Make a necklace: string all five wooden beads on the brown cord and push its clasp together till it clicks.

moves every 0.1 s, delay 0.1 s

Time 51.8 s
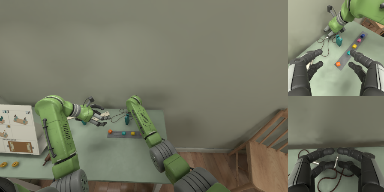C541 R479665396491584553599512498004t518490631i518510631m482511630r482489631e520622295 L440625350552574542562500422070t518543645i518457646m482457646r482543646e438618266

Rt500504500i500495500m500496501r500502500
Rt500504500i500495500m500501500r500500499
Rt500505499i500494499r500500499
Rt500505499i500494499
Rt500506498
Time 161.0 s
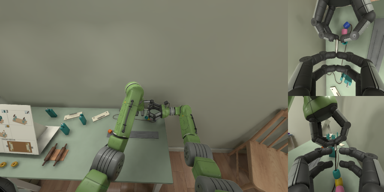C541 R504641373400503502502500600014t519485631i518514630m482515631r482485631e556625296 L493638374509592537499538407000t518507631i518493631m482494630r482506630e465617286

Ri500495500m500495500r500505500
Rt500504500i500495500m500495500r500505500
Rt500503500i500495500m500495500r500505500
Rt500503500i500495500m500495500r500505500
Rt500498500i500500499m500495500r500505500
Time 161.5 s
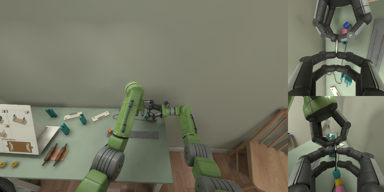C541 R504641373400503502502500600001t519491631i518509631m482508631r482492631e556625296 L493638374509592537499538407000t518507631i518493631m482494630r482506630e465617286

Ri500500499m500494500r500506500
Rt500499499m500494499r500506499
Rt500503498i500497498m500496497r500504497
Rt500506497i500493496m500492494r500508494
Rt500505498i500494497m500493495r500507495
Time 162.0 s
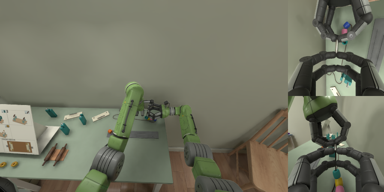C541 R504641373400503502502500600001t519491631i518508630m482506632r482494632e556625296 L493638374509592537499538407000t518507631i518493631m482494630r482506630e465617286

Ri500493497m500493495r500508495
Rt500505497i500492496m500492495r500508495
Ri500491495m500491494r500509494
Rt500506496i500490495m500490494r500510494
hold
Rt500507495i500489493m500489492r500511492 Lt500498499i500504498m500503499r500497499
Rt500508495i500488493m500488492r500512492 Lt500499500i500501500m500501500r500499500
Ri500487492m500487491r500513491 Lt500501500i500499500m500499500r500501500
Rt500509494 Lt500502500i500498500m500498500r500502500
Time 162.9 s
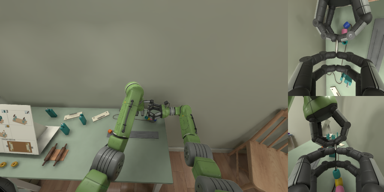C541 R504641373400503502502500600001t519491631i518508631m482506631r482494631e556625296 L493638374509592537499538407000t518508631i518493631m482494631r482506631e465617286

Lt500503499i500498499m500498499r500502499
Lt500503499i500497499m500497499r500503499
Lt500508500i500492500m500491500r500508500
Lt500512500i500487500m500486500r500514500
Lr500512501
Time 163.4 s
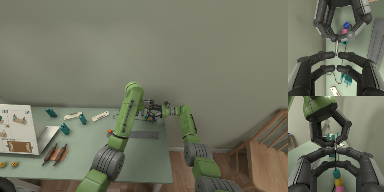C541 R504641373400503502502500600001t519491631i518508631m482506631r482494631e556625296 L493638374509592537499538407008t518512630i518489630m482490630r482510630e465617286

Lt500506500m500492500
hold
hold
hold
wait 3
L496496498
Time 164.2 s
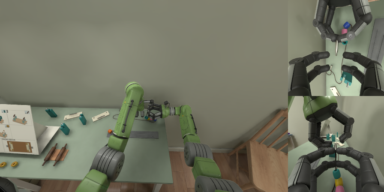C541 R504641373400503502502500600001t519491631i518508631m482506631r482494631e556625296 L493638374509592537499538407029t518523631i518478631m482478630r482522631e465617286

L491492496
L483491492500502501500
L475494488499505502500
R497499499 L467498483498509505500
R494499499 L460503479498512507500
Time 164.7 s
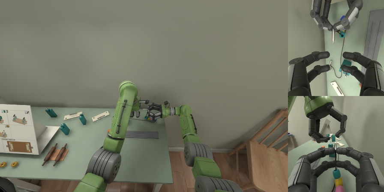C541 R504641373400503502502500600001t519491631i518508631m482506631r482494631e556625296 L485635370509593536493537407029t518523631i518478631m482478630r482522631e462617284

R491499499 L456508477498513508500
R490499498 L455511477497514508500
R490499498e498499500 L456515477497514509500e485514485
R491499499 L456519479497514509500
R493499499 L457523481497513508500
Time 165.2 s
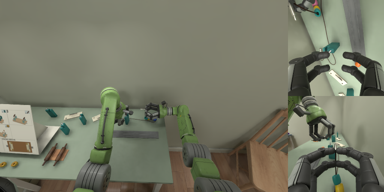C541 R500641373400503502502500600001t519491631i518508631m482506631r482494631e555625296 L462640358504595531465531411029t518523631i518478631m482478630r482522631e454622275

L458525482497513508500
L462526484498512508500
L466525487498510507500
L473520491498508505500
L482514494499506504500
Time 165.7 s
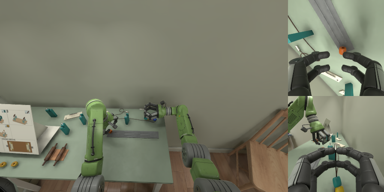C541 R498641373400503502502499600001t519491631i518508631m482506631r482494631e554625296 L442654351498596527444521420029t518523631i518478631m482478630r482522631e448631267

L490508496
hold
hold
hold
hold
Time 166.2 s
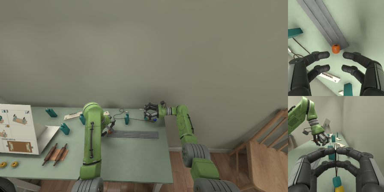C541 R498641373400503502502500600001t519491631i518508631m482506631r482494631e554625296 L438657349497596527440520423029t518523631i518478631m482478630r482522631e447633265

L500503500500498500500
L500508501500496500500
L501511502500496500500
L502512502500497500500
L502511501500498500500
L501510500
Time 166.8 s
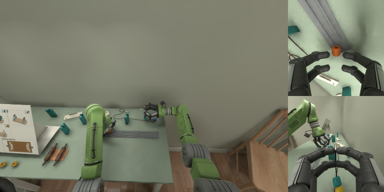C541 R498641373400503502502500600001t519491631i518508631m482506631r482494631e554625296 L438661350495596526444519419029t518523631i518478631m482478630r482522631e448635265

L501505500
hold
hold
Lt500495500i500503500m500502500r500497500
Lt500493500i500505500m500505500r500495500
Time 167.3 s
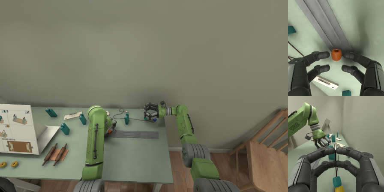C541 R498641373400503502502500600001t519491631i518508631m482506631r482494631e554625296 L438664351495596526445519419029t518522631i518478631m482478630r482522631e448636264

Lr500495500
Li500505500m500505500r500495500
Lt500501499i500503499m500501500r500498499
L500500499t500499497i500506496m500504497r500495497
Lt500496496i500510494m500507495r500492495
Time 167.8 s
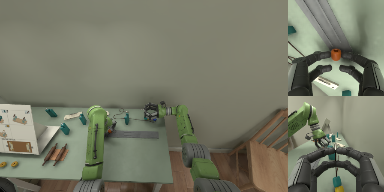C541 R498641373400503502502500600001t519491631i518508631m482506631r482494631e554625296 L438664351495596526445519419020t518518631i518482631m482483630r482516630e448636264

Lt500494497i500509495m500507496
Lt500493498i500509497m500507498r500493498
Lt500492497
Lt500492497i500510497m500503500
Lt500493497i500509497m500500501r500500501
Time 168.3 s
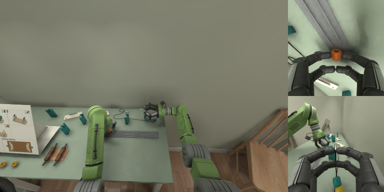C541 R498641373400503502502500600001t519491631i518508631m482506631r482494631e554625296 L438664351495596526445519419018t518517630i518483629m482492626r482507626e448636264

Lt500495498i500507498m500498502r500502501
L500498499t500497498i500504499m500495502r500505502
L500491499m500495502r500505502
L501482499500499501500t500498499i500503499m500495502r500505502
L510474505499495501500
L521468512497492501500t500498499i500502499r500503501e507480527
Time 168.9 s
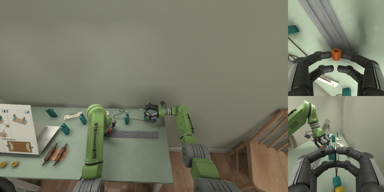C541 R498641373400503502502500600001t519491631i518508631m482506631r482494631e554625296 L439660351494596526445519419019t518517631i518483631m482487629r482512629e448634265

Re500502501 L530464519496489502500i500502500m500498501r500502501e511469534
R501500500e500504501 L534463522496486503500t500498499e515456533
Re500501500 L537465522495483503500t500497499i500503499m500500501r500499500e519448532
Re500500501 L539469522495482503500t500496498i500506498m500503499r500497499e520444532
L541478521495482503500t500495498i500507497m500504498r500496498
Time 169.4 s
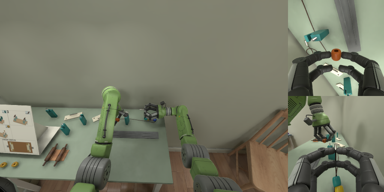C541 R499642373400503502502499600001t519491631i518508631m482506631r482494631e554627296 L454644360486597517464511407020t518517631i518482631m482485630r482514630e454616281

L543487520495482502500t500496498r500497499
L543496519496484502500i500506498m500501500r500499500
L540501518497486502500t500497499i500505498m500499501r500501501
L531503512498490501500t500498499i500504499m500498501r500502501
L520503505499495500500i500503499m500497501r500503501
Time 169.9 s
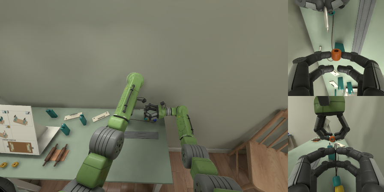C541 R498643373400503502502500600001t519491631i518508631m482506631r482494631e554628295 L475638371477597502494501400018t518517631i518483631m482488629r482511629e467595298

L509503500t500498499
Lt500498499
hold
Lt500499499i500502499m500499500
Lt500498499i500503499
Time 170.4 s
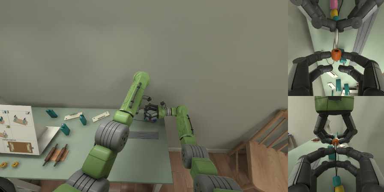C541 R499643373400503502502499600001t519491631i518508631m482506631r482494631e554628295 L481638373477597500498500400019t518517631i518482631m482485630r482514630e470592301

Li500504498m500501500
L501498499500499502500t500496498i500506497m500503499r500498499
L503497499500499504500t500495498i500507497r500497499
L506497498500499505500m500503499
L508498498500499504500t500496498i500506498
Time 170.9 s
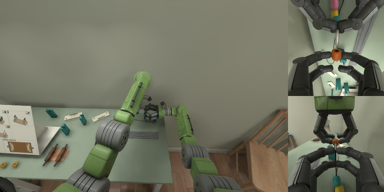C541 R499643373400503502502500600001t519491631i518508631m482506631r482494631e554628295 L482638373474597500499500400018t518517631i518483631m482487629r482513629e472592301

L510498499501499503500t500497498i500505498m500500499r500501500e509500504
Re499496501 L510500499i500504499m500498501
L510500498500500500500t500498499i500503499r500502501
L511500498m500497501r500502501
L510500498i500503499
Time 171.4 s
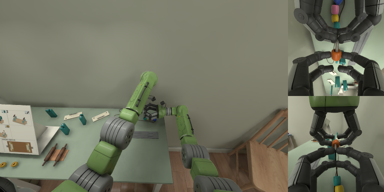C541 R498642373400503502502500600001t519491631i518508631m482506631r482494631e554627295 L487637373470595500500500400019t518517631i518483631m482487629r482512629e475590302

L509500499t500499499
L507500499i500502499r500501500
Lt500498499i500503499
Lt500496498i500505498m500502499r500498499
Lt500495498i500507497m500504499r500496499
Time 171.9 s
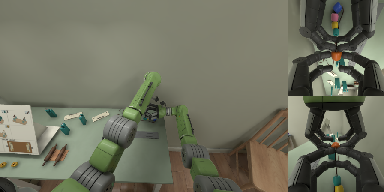C541 R498642373400503502502500600001t519491631i518508631m482506631r482494631e554627295 L491637373470595500500500400019t518518631i518483631m482485630r482514630e478589303

Lt500494497i500508496m500505498r500495498
Lt500496498i500506497m500503499r500498499
Lt500499499i500502499m500499500r500501500
Lt500501500i500499500m500496501r500503501
Lt500502500i500498500m500495501r500504501
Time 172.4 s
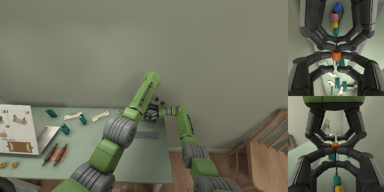C541 R498642373400503502502500600001t519491631i518508631m482506631r482494631e554627295 L491637373470595500500500400018t518517631i518483631m482489628r482510628e478589303

Lt500502500i500498500m500495501r500504501
Lt500503499i500497500m500496500r500504500
Lt500504500i500496500m500495500r500505500
Lt500503500i500497500m500496501r500506501
Lt500501500m500496501r500506501
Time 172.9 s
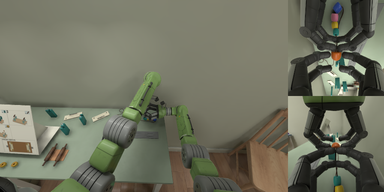C541 R498642373400503502502500600001t519491631i518508631m482506631r482494631e554627295 L491637373470595500500500400026t518521630i518479631m482482629r482516629e478589303

Lr500504501
Lm500498501
hold
hold
L497499499503501498500
L494499498506501496500
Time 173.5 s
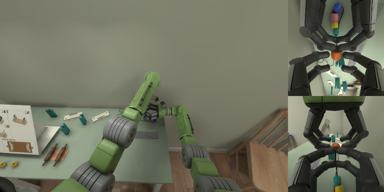C541 R498642373400503502502500600001t519491631i518508631m482506631r482494631e554627295 L491637373470595500500500400029t518522630i518478631m482478631r482521630e478589303

L490500498510502494500
L487500498514502493500t500497500i500503500m500502500r500498501
L488500497516503492500t500494500i500505500m500505500r500496501
L491499497515503491500i500505500r500495500
L495500498513503492500i500505500m500505500r500495500
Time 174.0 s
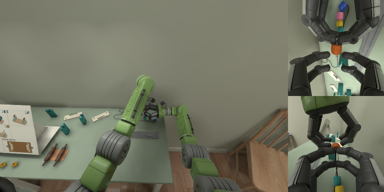C541 R498642373400503502502500600001t519491631i518508631m482506631r482494631e554627295 L487638373482596521497520402024t518520630i518480631m482480631r482520631e471602292

L497500500511502494500t500498500i500505500m500505500r500495500
L500500500507501496500t500498500
L503500499504501498500t500497500
Lt500500499i500503499m500502499r500497499
Lt500497498i500507496m500507496r500493496
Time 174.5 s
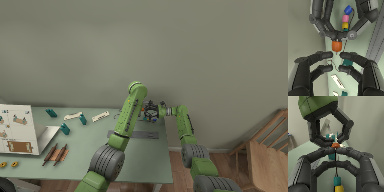C541 R499642373400503502502500600001t519491631i518508631m482506631r482494631e554627296 L487638374492592537497537407013t518515630i518486631m482486631r482514631e466611284

Lt500501500i500501499m500501499r500499499
Lt500498499i500504498m500504498r500496498
Lt500500501i500499502m500499502r500501502
Lt500496501i500503502m500503502r500497502
Lt500496501i500503502r500497502
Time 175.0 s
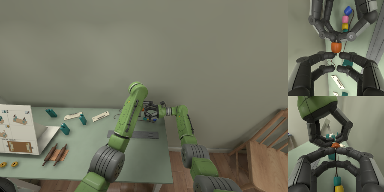C541 R498642373400503502502500600001t519491631i518508631m482506631r482494631e554627296 L487638373492592537497537407008t518514629i518490629m482490628r482510629e466611284

Lt500495501i500504501m500504501r500496501
Lt500495500i500505500m500505500r500495500
Lt500496500i500501500
Lt500499499i500504497m500503498r500496498
Lt500496496i500509493m500508494r500492494
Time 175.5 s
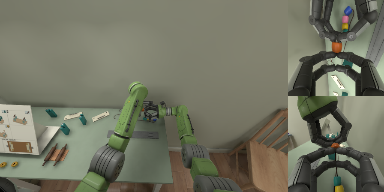C541 R499642373400503502502500600001t519491631i518508631m482506631r482494631e554627296 L487638373492592537497537407000t518508631i518493632m482493631r482506632e466611284

Lt500494494i500514490m500512491r500488490
Lt500493495r500488491
Lt500494497i500510495m500510494r500489494
Lt500497499i500506498m500505498r500494497
Lt500498499i500505498m500504498r500495498
